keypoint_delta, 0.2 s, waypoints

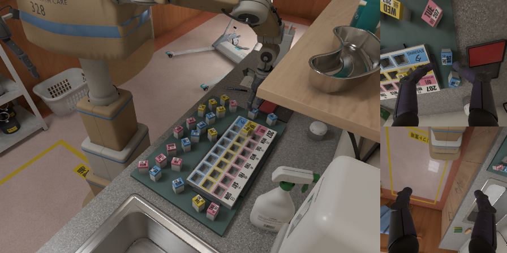R -491 365 602, 0 100 0, 94 0 -35, 126, tips 0 -74 146, 0 74 147. L 276 642 782, -1 100 0, 71 0 71, 37, tips 0 27 146, 0 -26 146. Base. Camera 1640, 1 70 71, 100 -1 0

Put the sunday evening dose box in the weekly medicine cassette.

R499500499 L503504509497499496503499503t500499500i500500500 B500500500
